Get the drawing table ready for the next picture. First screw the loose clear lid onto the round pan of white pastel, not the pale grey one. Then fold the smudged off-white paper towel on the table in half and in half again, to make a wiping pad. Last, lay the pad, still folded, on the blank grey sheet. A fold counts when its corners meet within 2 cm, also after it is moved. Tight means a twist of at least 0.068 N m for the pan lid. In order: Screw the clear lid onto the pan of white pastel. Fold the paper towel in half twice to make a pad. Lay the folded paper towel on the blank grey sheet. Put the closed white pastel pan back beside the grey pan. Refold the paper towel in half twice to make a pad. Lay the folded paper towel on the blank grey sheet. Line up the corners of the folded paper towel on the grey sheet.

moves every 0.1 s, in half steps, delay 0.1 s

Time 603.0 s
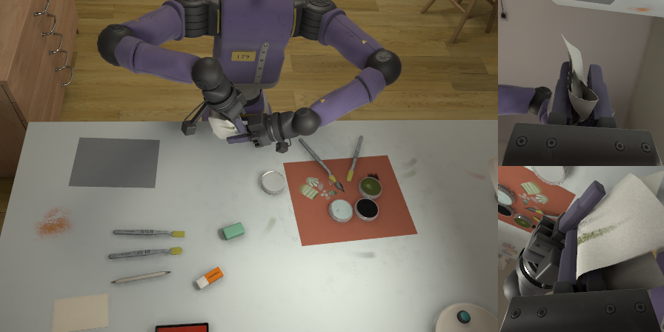C557 R516701406542591499438529573002e446665432 L509710407410543503496500400011e595672436

hold
hold
hold
L500500504500500502520
L500498504
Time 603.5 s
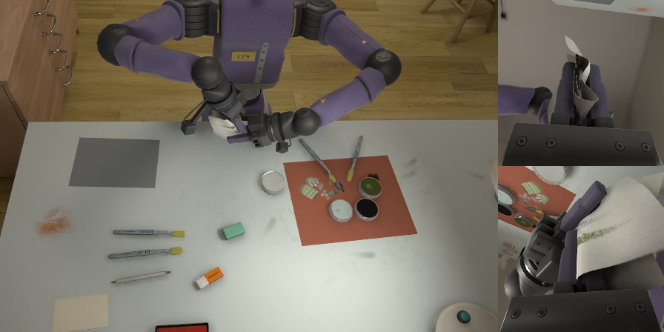C557 R515701406542591499438530573002e446665433 L509710407409542503497500400010e596672436

hold
hold
R502498502494488499500
R502500502488472501500 L500498502
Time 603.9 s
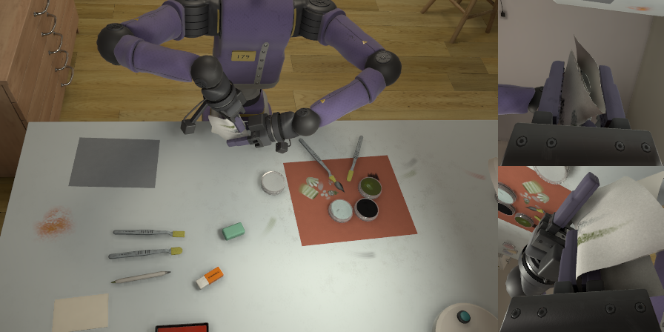C557 R515700406543590498436531570002e446665433 L509710407409542503497500400030e596672437

R500500504476450502500e504502496 L500498500
R500498504466430501500 L500498500
R500498502464424501500 L500498500
R502500502468430501500 L500500498
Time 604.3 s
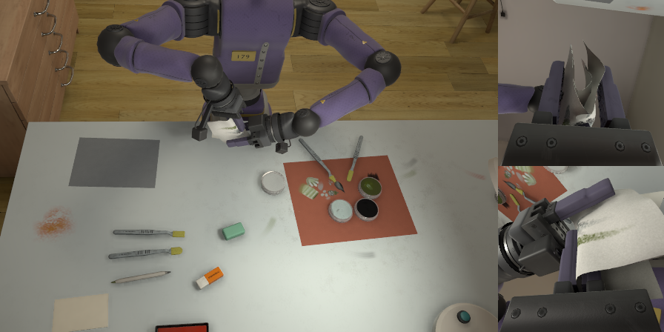C557 R515700406542591498412541524002e446666432 L508710407409542503497500400030e595673436

R502500502480458500500
R500498502494486499500
hold
hold
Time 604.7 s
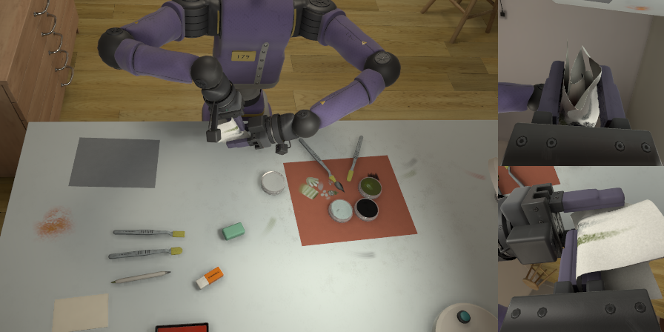C557 R515700406543591499410543504002e446667432 L508710406409542503497500400030e595673436

L504498502500500500520
L508496503500500500538
L512494503
L516492503
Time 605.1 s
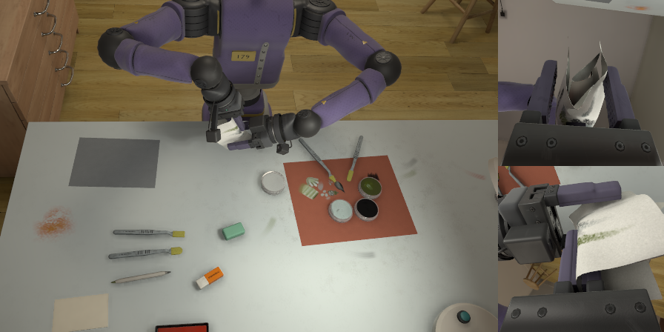C557 R515700406543590499410543504002e446667432 L510709406409542503497500400057e596672437

L518490502
L518490502
L512492503
hold
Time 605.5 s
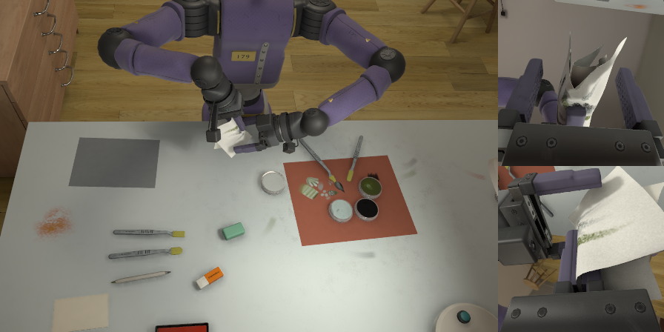C557 R515700406542591499410543504002e446667432 L513708406409542503497500400068e599672439

hold
hold
L510496503
L524490502
L542482502
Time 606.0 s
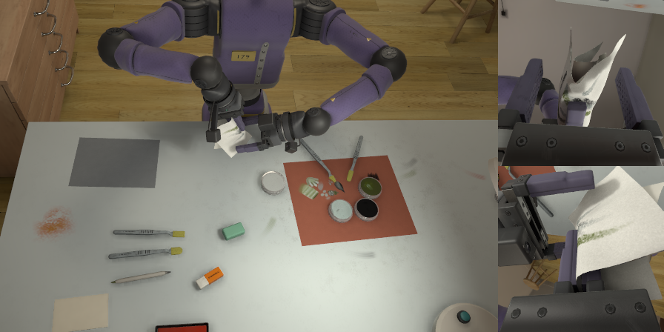C557 R515700406543590499410543504002e446667432 L516707406409542503497500400068e600671440

L556476501
L564472499
R502500502498496502500 L566472500
R500500502490482501500 L564472501e518488524
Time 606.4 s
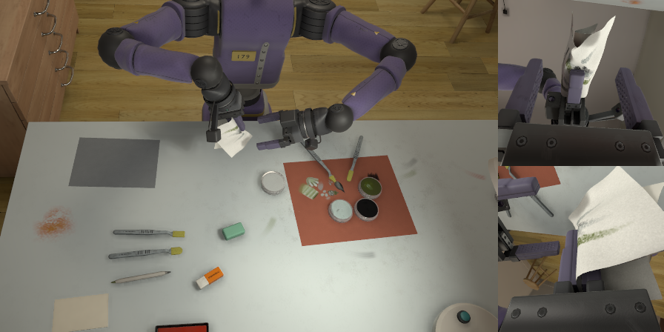C557 R516700406542591499409542503002e446667432 L529701405409542503497500400068e607670447

R500498504482464500500 L558474501e516488523
R500498504474442500500 L544480502e513498517
R500498502466426501500 L528488500
R500500502460416501500 L512494501
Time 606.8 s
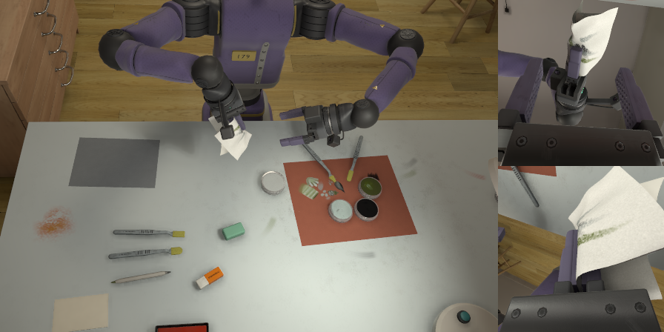C557 R516700406542591499417538458002e446669431 L540697405409542503497500400068e611668452

R498500502458412500500
R498498502458410502500
R500498504456406502500e506506497
R500500504456404502500
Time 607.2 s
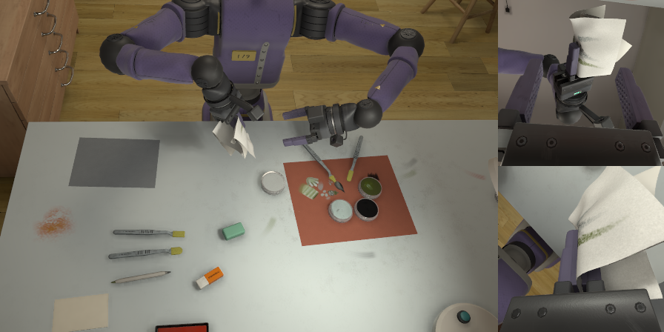C557 R516700406542591498467513406002e447671431 L540697405409542503497500400068e611668452

R500500502458406500500
R500498502458408500500
R498498502458410502500
R498498502460412503500
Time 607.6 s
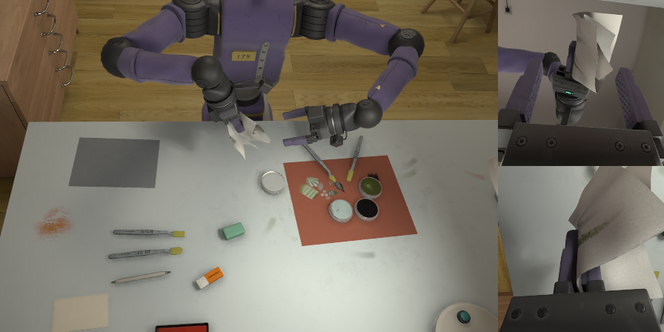C557 R515700406542591498537481409002e447673430 L540697405409542503497500400068e611668452

R500500502462418501500
R500500504468432499500e502504498
R500498504476448500500
R500498502486470501500
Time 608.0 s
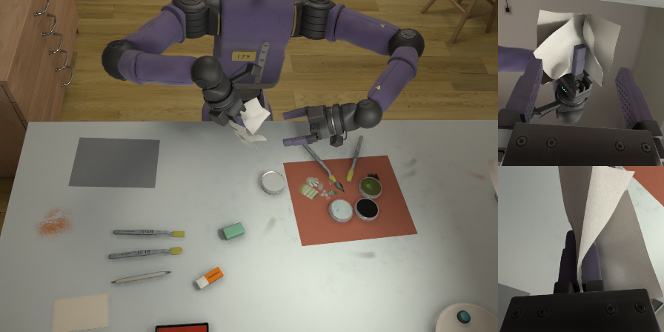C557 R516700406543590499576463446002e447674430 L540697405409542503497500400068e611668452

hold
hold
hold
R500498504494486499500 L494490501500500504500
R500498504486472501500 L488480499499500510490
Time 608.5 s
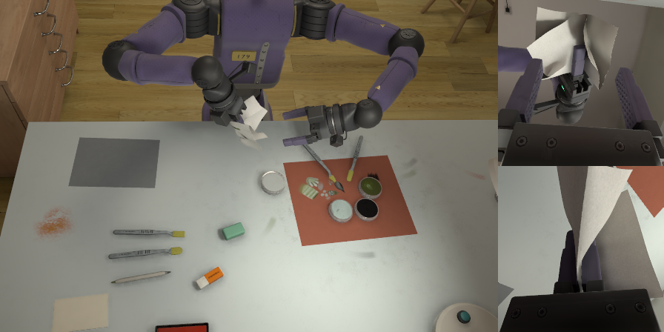C557 R516700406542591499579462452002e447674430 L540697405409541503497500400068e611668452

R498500502482462500500 L478468496500500520500
R498500502480454500500 L470458493501500530480
R500498502480458500500 L466454493501500532500
R500498502484468501500 L466454493501500530500
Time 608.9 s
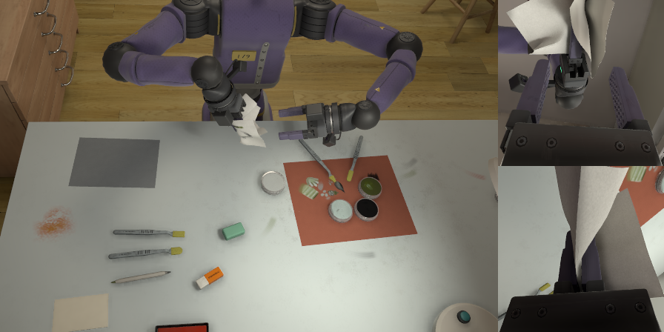C557 R516700406543590499589458483002e448675430 L535689403403525504496500400048e609671450

R500500504490482501500 L466468495500500524500
L466484499501500516500
R500498502500498500500 L474494502499500508500
L484500505
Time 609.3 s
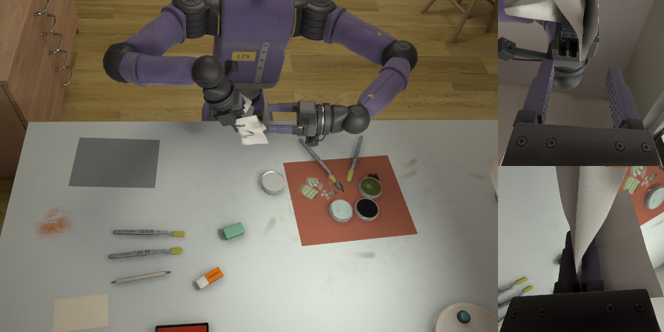C557 R516700406542591498591458496002e448676429 L527683402401509504496500400048e607674446

L492502503
hold
hold
L484500505
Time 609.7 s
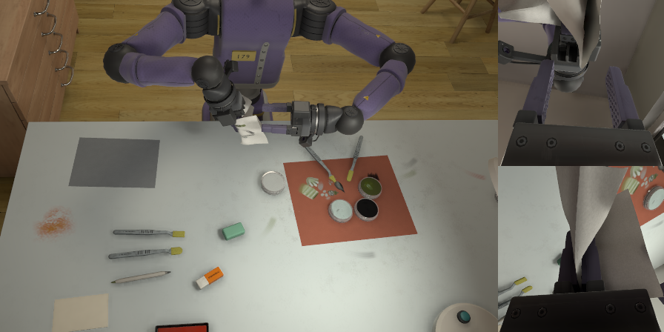C557 R516700406542591499591458497002e448676429 L526684402400509504496500400048e607674446

L467504505500500500482
L462508503
L464510503500500500465
L474510504501500494500
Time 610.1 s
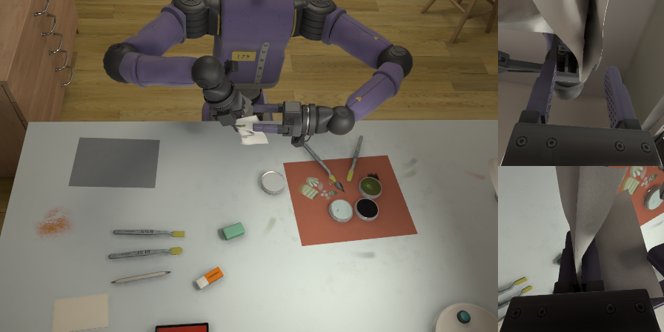C557 R516700406542591499591458497002e448676429 L519685402400509504496500400029e603675442

L486508503499500486500
L496508504500500482500
L504512502500498480500
L510520503498498478500
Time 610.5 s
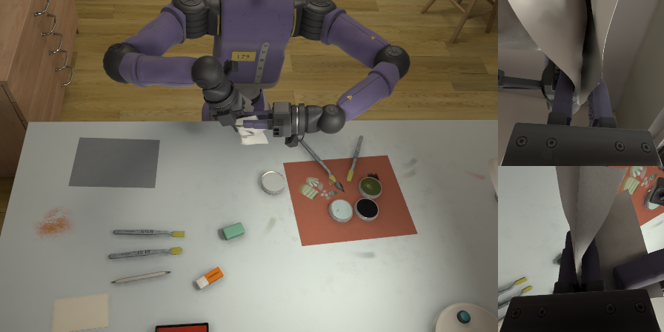C557 R516700406542591499591458497002e448676429 L516688402402520504496500400013e601670441

L514528501498500474500
L516532501498500474500
L516534501498500476500
L514536503499500484500
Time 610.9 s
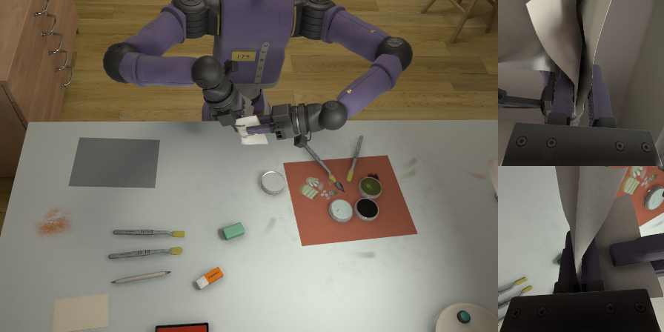C557 R516700406542591499591458497002e448676429 L519694402407538503497500400013e601665442

L512538503
L506536504
L500534504
L496526506
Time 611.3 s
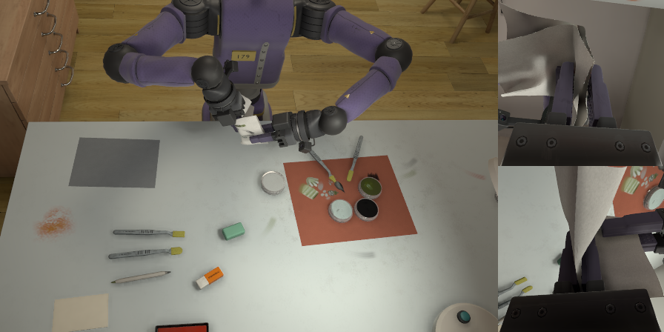C557 R516700406542591499591458497002e448676429 L521703402409542503497500400013e601669441

L494514505
L496506504
hold
hold
